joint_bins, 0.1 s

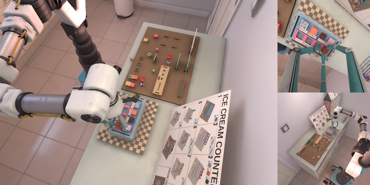R joints 93 75 -78 91 -93 99 -81, 511 -453 953, 2 -3 -100, 11 -99 3, 23, tips 0 -18 198, 18 8 199, -15 7 198. Torso joints 298. Base. Camera 695 -618 1615, -22 43 -88, 92 39 -4

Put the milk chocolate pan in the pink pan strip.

128 128 128 129 128 128 128 53 128 128 128 129 129 128 127 128 128 128 128 128 128
